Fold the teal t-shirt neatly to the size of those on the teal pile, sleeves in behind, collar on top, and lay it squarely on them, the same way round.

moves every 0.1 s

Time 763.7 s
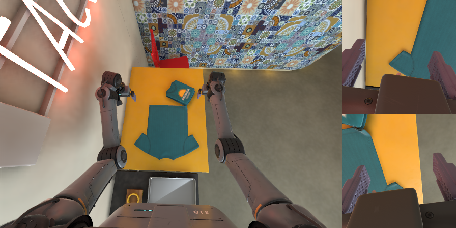C571 R559698346500600500600500498094e559635256 L431685335500600500600500498094e440642248

hold
hold
B500499502
B501498505
B501497507
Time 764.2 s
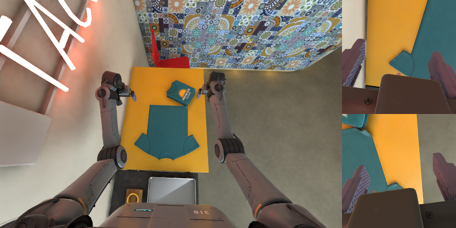C571 R559698346500600500600500498094e559635256 L430685335500600500600500498094e440642248

B501496508
B501495510
B501495512
B501494513
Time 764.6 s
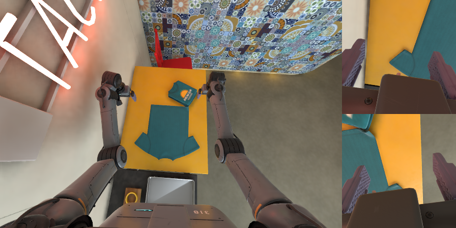C571 R559698346500600500600500498094e559635256 L431685335500600500600500498094e440642248

B502493514
B502493515
B502493516
B502492517
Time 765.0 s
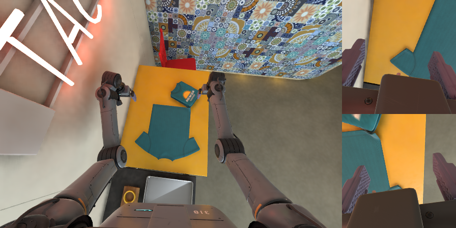C571 R559698346500600500600500498094e559635256 L431685335500600500600500498094e440642248

B502492517
B502493517
B502493516
B501493516
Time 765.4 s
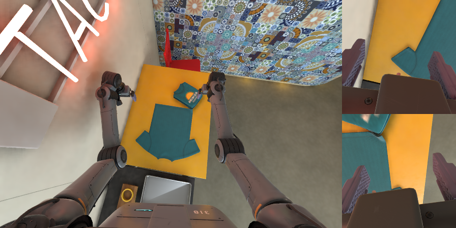C572 R562698344500600500600500498094e563634254 L433684333500600500600500498094e443641246

B501493515
B502493514
B502494512
B501495510
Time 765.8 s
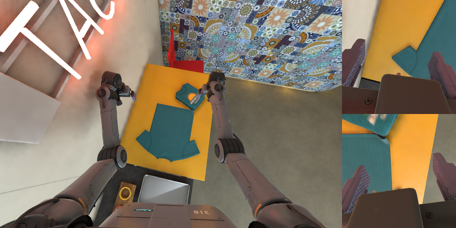C572 R563697344500600500600500498094e562634254 L434684333500600500600500498094e443641245

B501496509
B501497507
B500498505
B500499503
